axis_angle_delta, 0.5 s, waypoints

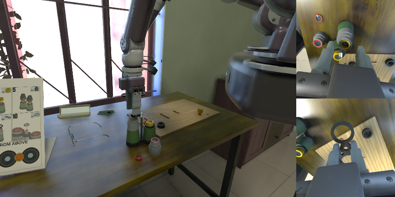R 528 -130 159, -1 0 -100, 70 -72 0, 22. L 440 6 146, -1 0 -100, 81 -58 0, 46. Base. Camera 133 481 382, 44 -84 -33, -88 -47 3

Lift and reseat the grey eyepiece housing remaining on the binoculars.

right position: 0.0 0.0 0.0; rotation: -1.00 -0.05 -0.04 0.1; gripper: 0.0
left position: 0.0 0.1 -2.5; rotation: 0.19 0.34 -0.92 0.4
base: 0.0 0.0 0.0
